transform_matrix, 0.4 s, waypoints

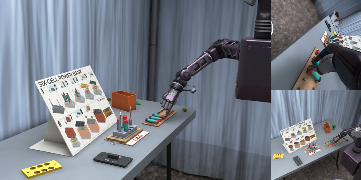R 435 -192 45, 29 -3 -96, 11 99 0, 0, tips 13 32 104, 14 48 106, 5 36 62, -9 34 55, -18 33 50. Base. Camera 98 1244 505, 32 -92 -23, -94 -34 3
matrix: -0.951 0.107 0.290 0.435 0.103 0.994 -0.027 -0.192 -0.292 0.004 -0.957 0.045; gripper: 0.000; thumb: 0.013 0.032 0.104; index: 0.014 0.048 0.106; middle: 0.005 0.036 0.062; ring: -0.009 0.034 0.055; little: -0.018 0.033 0.050
base: 0.000 0.000 0.000

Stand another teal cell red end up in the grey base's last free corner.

matrix: -0.950 0.115 0.289 0.449 0.109 0.993 -0.037 -0.195 -0.291 -0.003 -0.957 0.028; index: 0.014 0.047 0.105; ring: -0.009 0.034 0.056
